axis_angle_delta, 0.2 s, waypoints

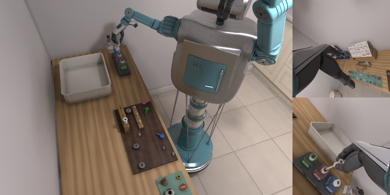R -95 -692 221, 5 -4 -100, 84 -54 7, 10, tips 15 33 124, 24 55 125, 6 61 125. L 415 60 867, 19 0 -98, -98 0 -19, 96, tips 15 12 123, 21 -106 124, 4 -106 125. Base. Camera 1007 134 1133, -59 -31 -75, -47 88 0

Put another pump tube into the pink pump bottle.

right position: 0.2 0.2 -0.5; rotation: -0.88 0.48 0.00 1.9; gripper: 0.0; thumb: 0.0 1.0 -0.3; index: -0.1 -0.5 -0.1; middle: 0.0 -0.6 -0.2
left position: 0.0 0.0 0.0
